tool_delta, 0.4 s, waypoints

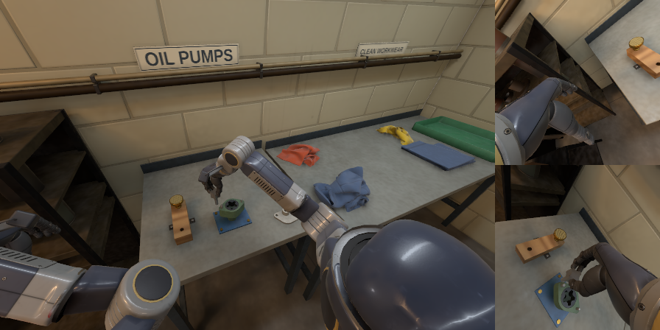R -119 478 477, 0 100 0, -76 0 65, 19, tips 15 28 124, 24 61 126, 7 62 125, -10 43 56, -22 41 51. L -461 414 221, 0 100 0, 43 0 -90, 96, tips 15 12 123, 21 -106 124, 4 -106 125, -13 -107 122, -28 -104 102. Base. Camera 666, 0 60 80, 100 0 0

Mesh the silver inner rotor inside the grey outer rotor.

R450478520500500471485t502518494i498490497m499492497r500499500l500500500 L500500500 B500500500
